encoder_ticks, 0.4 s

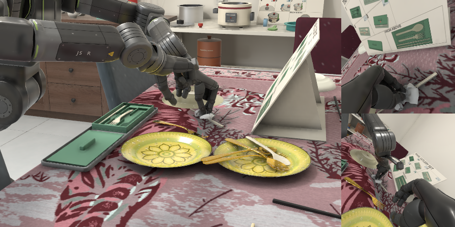R joints 80 80 -85 114 114 -30 -38, 461 -256 888, 21 27 -94, 58 74 34, 18, tips 15 31 124, 24 64 125, 7 63 125, -10 41 66, -21 39 59. L joints 80 6 -95 82 39 -92 107, 540 -19 770, 1 0 -100, -89 -46 0, 0, tips 18 -41 125, 25 -52 126, 4 -42 123, -10 -43 56, -22 -42 51. Torso joints 228. Base. Camera 479 -1302 1197, -3 95 -32, 100 3 -1
2956,2964,1084,3347,3347,1712,1618,18,15,31,124,24,64,125,7,63,125,-10,41,66,-21,39,59,2961,2114,972,2977,2496,1000,3267,0,18,-41,125,25,-52,126,4,-42,123,-10,-43,56,-22,-42,51,228,0,0,2048

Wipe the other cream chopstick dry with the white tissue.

2957,2964,1085,3347,3347,1711,1618,18,15,30,124,24,64,125,7,63,125,-10,40,65,-21,39,59,2955,2167,971,3055,2489,982,3283,0,17,-60,117,21,-39,121,5,-39,121,-10,-43,56,-21,-41,51,228,0,0,2048
